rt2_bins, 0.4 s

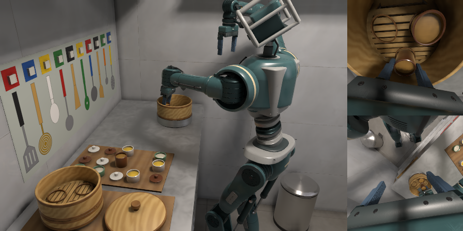R 277 -79 451, 0 0 -100, 0 100 0, 110. L 595 33 103, 16 6 -99, -32 95 1, 53. Base. Camera -454 1102 711, 62 -67 -41, -73 -68 1

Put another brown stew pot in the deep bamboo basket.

0 128 128 128 128 128 128 0 128 128 123 128 128 127 148 128 128 128
